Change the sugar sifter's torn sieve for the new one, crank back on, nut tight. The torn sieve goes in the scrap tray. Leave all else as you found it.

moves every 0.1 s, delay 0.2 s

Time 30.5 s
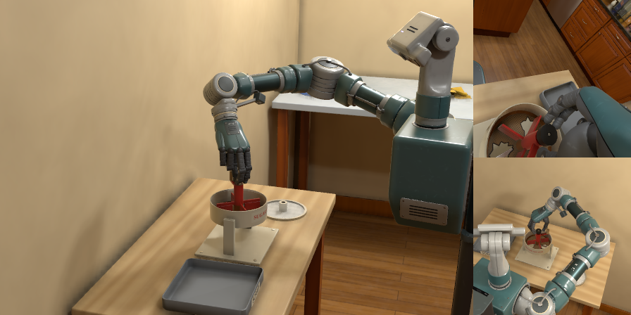C520 R505656645500600501523501403032t515523624i524571626m507570625r490540566l478540558e564607705

R501499499499554501500l501499501
R501499498499552501500e530446490
R501500497499550500500
R501501497500548500500e519424442
R501501498500542500500
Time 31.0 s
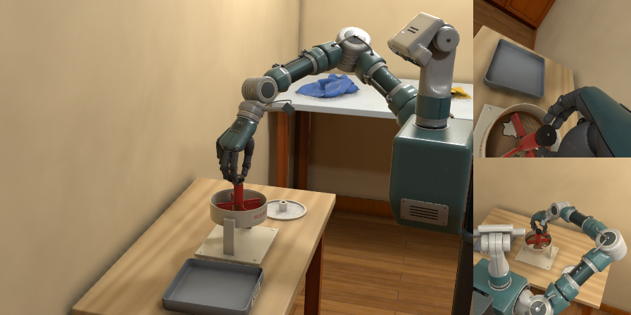C520 R505656645500600500434500425032t515523624i524571626m507570625r490540566l479539560e582589713

R501499499500535500500
R501500500500530500500
R500500500500528500500e505476438
R501500499500530500500e503486450
R501500499500535500500e500492457
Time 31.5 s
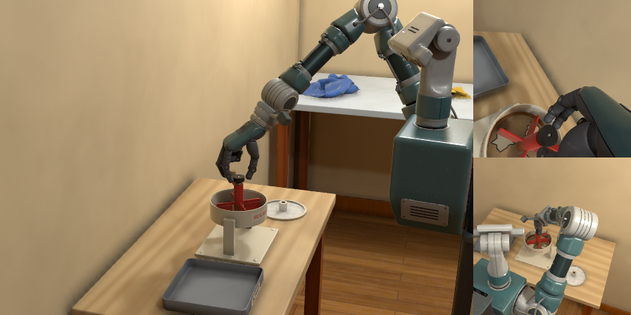C520 R505656645500600500402500481032t515523624i524571626m507570625r490540566l479539560e589559679

R501500499500540500500e496497464
R500500498500545500500e488504478
R500500498500551500500e479512492
R500501498500556500500e469519502
R501501498499557500500e461527508
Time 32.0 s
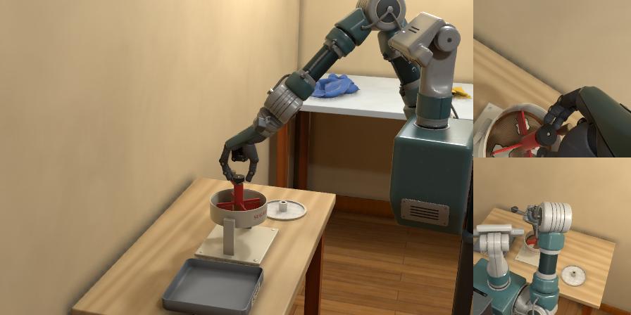C520 R505656645500600501412500548032t515523624i524571626m507570625r490540566l479539560e589555659

R501500498499557500500e457533512
R501500498499557500500e455540515
R501500499499557499500e455547517
R501501499499556499500i500498500e457553519
R501501500499550499500t500504501i500494500m500496501e465551519
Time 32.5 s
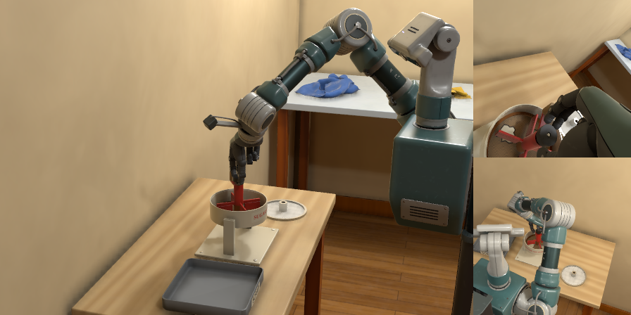C520 R505656645499600500493499600032t515523624i524571626m507570625r490540566l479539560e570569662

R501502500499540499500e473545516
R502501500499525499500m500495500e484531512
Rt501502499m500499499e491518508
R501500499500493500500t501509497i499495498m499496498r500500498l500501498e496513511
R501500500500479500500t502516495i499492497m499494497r500500497l500500497e497515517
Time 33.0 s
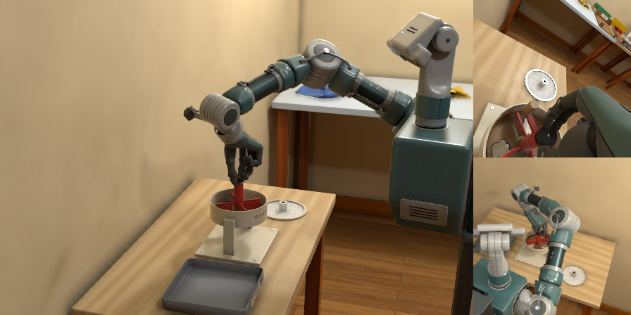C520 R505656645500600500557500582026t514525625i524566626m507566626r490540566l479539560e555590671

R501500500500465500500t501519495i498490497m499492497l501500497e501511523
R501499500500453501500t501517495r500500497l501500497e512487519
R501499500501446501500t501515496m500495499r500500497e521473518
R501499500501444501500t501511497i499492498m501497499l500500498
R500499500501444500500t501513497i499491498m501496499r500500497l500500498
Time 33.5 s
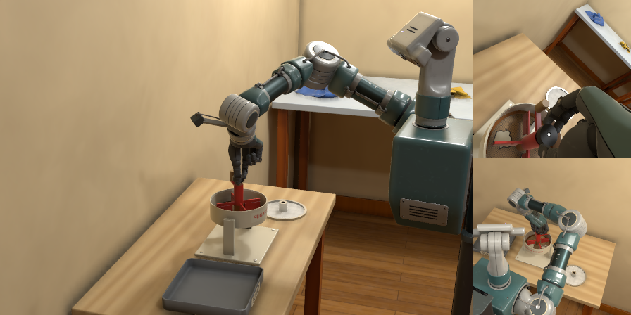C520 R505656645500600500506500600022t515528624i524566625m505564624r490540562l479539556e556593679

R500499500500444500500t501515496i499490497m500495498l500500498
R500499499500444500500t500511497i499492498m500496499r500500497l500501498
R500499499500444500500l500501498
R501499499501444500500m500497499r500501498e527517546
R501498499501444501500t501512497l500501499
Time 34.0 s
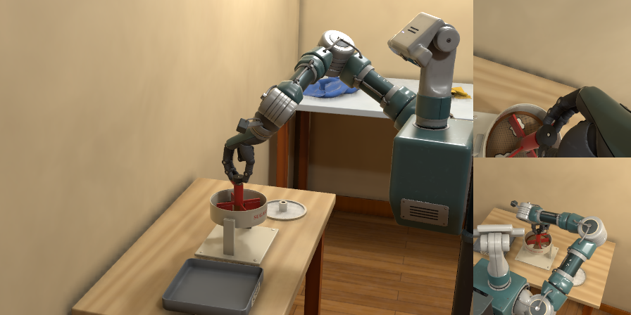C520 R505656645500600500420500560022t514527624i524566625m506565625r491540559l479540553e567589697

R501498498500446501500t501514496i499491497m500495498r499501499l500501499e524523537
R501498499500450500500t502516496i498490497m500494498r499501499
R500498498500453500500t502516495i498489497m500493497l500501499
R500498498500454500500r500501499
R500498498500455500500t501516495r500502499e496539511
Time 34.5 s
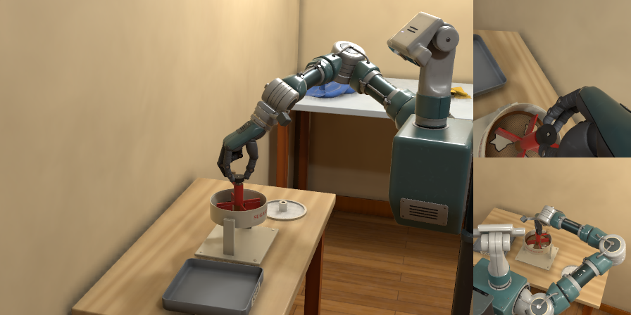C520 R505656645500600501404500471022t515529624i524566626m506565625r490541557l478541551e579599717

R500498498500453500500e487547504
R500498499500451500500
R501498499500448500500
R501498498501445501500
R501499498501443500500
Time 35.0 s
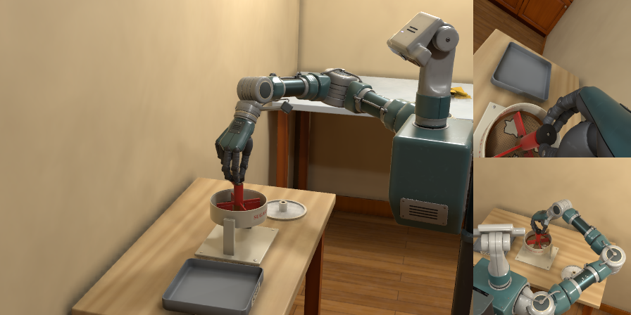C520 R505656645500600500457500410022t514529624i524566626m506565625r490543556l478542551e575618720

R501498498501443500500e465505461
R502499498501443500500
R502499498501444501500e470489455
R502499498501447500500e476478456
R502499499501454500500e482475461
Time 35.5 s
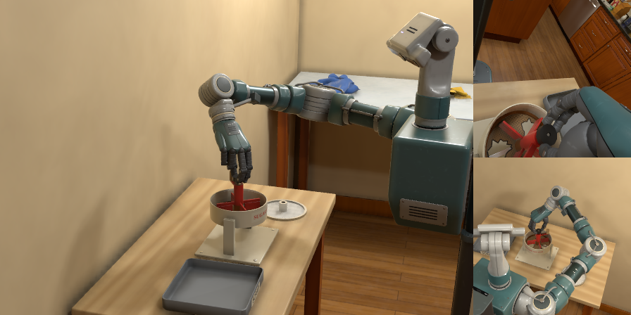C520 R505656645500600500553500415022t514528624i524566626m506565625r490543556l478542551e559625704

R502499499501458500500e488467463
R502499499501462500500e494458463
R502499499502467501500t502515496i499491497m500496498e498456464
R502499500501478501500t501506499i500496499m500498500e500472476
Rt499500500i500501500m500501500
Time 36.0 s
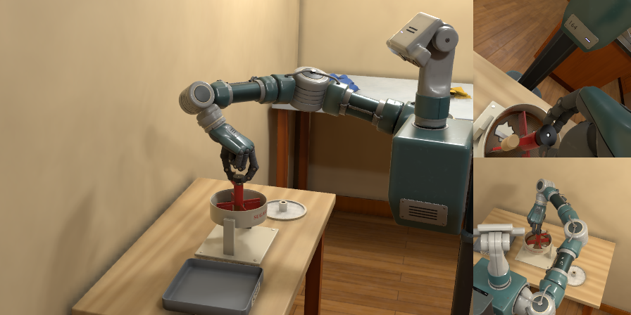C520 R505656644500600500597500475022t514528624i524565625m506564624r490543556l478542551e551610685

R501500501500498500500t499499500
Rt499499500i499502500m500502500
Rt500499500i500502500m500503500
R501500499t500498500i500503500
Rt500498499i500502500
R501500499500509500500e500507506
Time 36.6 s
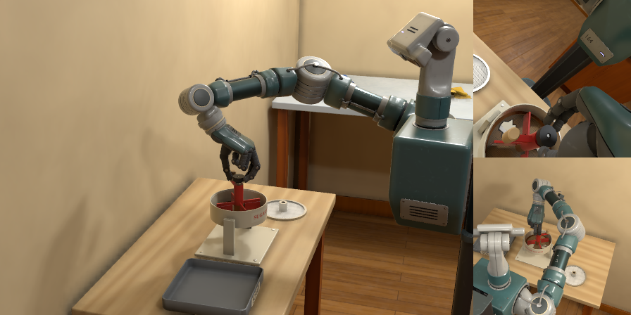C520 R505656645500600500599500489027t513525624i523567626m506566625r490543556l478542551e551603679

R501500499500522500500t501500500i500501500m500501500r500498504l500498504
R500500501500537500500m500502501r500499503l500499503
R500499500500548500500r500498507l501498506
R501499500499554500500r500499504e518514548
R501499500499555500500t501500500r500500504l500500503e524520553
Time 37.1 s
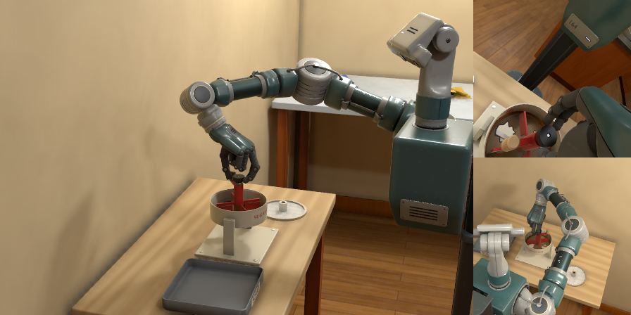C520 R505656645500600501592501462031t514523624i524570626m506569625r490542559l478540553e553605684

R501499500499556500500r500500502l500500502
R501498499499556501500r500500502l500500502
R501498499499556501500r500500502l501499502e537483535
R501499499499555501500r500500502
R501499498499554501500r500499501e535464514
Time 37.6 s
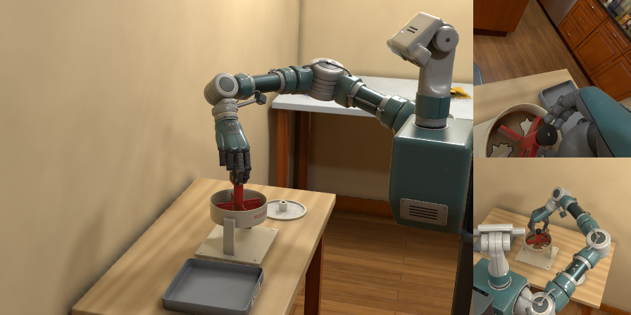C520 R505656645500600501521501402031t515524624i524570626m506570626r490541564l478540558e566608708

R501499498499552501500r500499501
R501499498500549501500e526443484
R501500497500546500500
R501500496500544500500e516428441
R502501497499543500500e514428418
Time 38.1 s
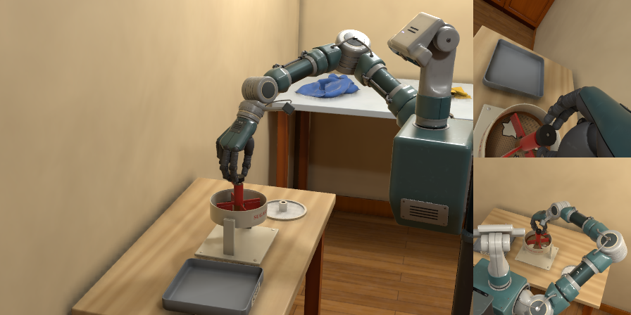C520 R505656645500600501434500425031t515523624i524570626m506570626r490540566l479539559e583588713

R502500498499542500500
R501500500500541500500e509460406
R500500500500539500500e504480429
R500500500500537500500e499493454
R500500500499539500500e494500471
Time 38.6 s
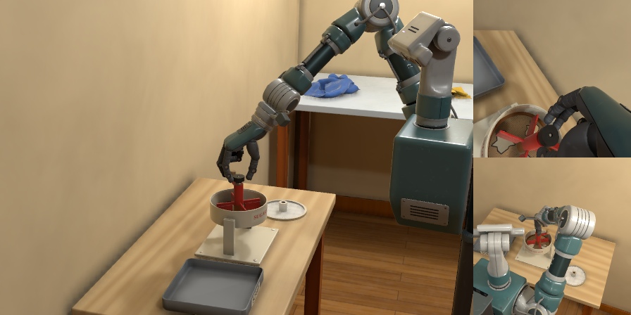C520 R505656645500600500400500490031t515523624i524570626m506570626r490540566l479539559e590556672

R500500499500546500500e485507485
R501500498500552500500e475514497
R501500498500555500500e466522505
R501501498499556500500e459529510
R501501498499556499500e455536514
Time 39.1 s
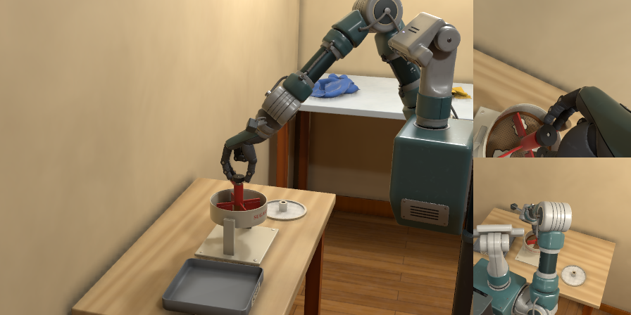C520 R505656645500600500421499562031t515523624i524570626m506570626r490540566l479539559e585557659

R501500498499556499500e454543516
R501500498499556499500e456549518
R501500499499552499500t500504500i500495500m500495500e461551518
R501501500500543499500e469547517
R501501501500531499500e479537514
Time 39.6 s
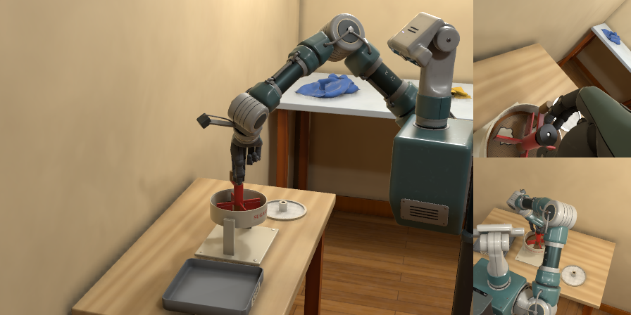C520 R505656644499600500508500600031t515523624i524570626m506570626r490540566l479539559e564575665

Rt500499500i500498499m500499499e489523511
R502500499499500500500t501506499i499496499m500497499r500500499l500500499e495514510
R502500499500485500500t502511498i499495499m500495498r500500497l500500497e498511515
R501500500500472500500i499495499l501500497e499512521
R501500500500459500500t500509498m500497499r500500497e507498522
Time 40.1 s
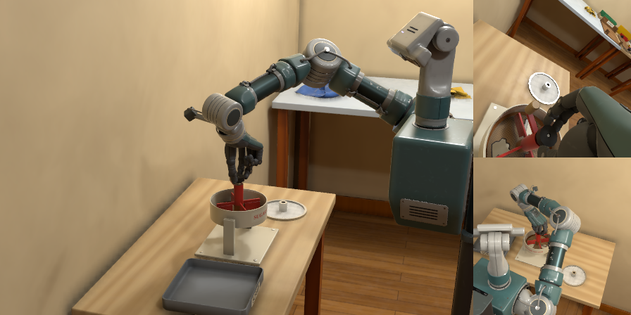C520 R505656645500600501549499587025t515526624i524566625m506566625r490540566l479539559e555590672

R501500500500450500500r500500497l501501497e517484522
R501499500500446500500
R501500500500445500500r500500497
R500500500500445500500t499510497i499493498r500500497l500500498
R501499499500446501500t499509497i499494498l500500498
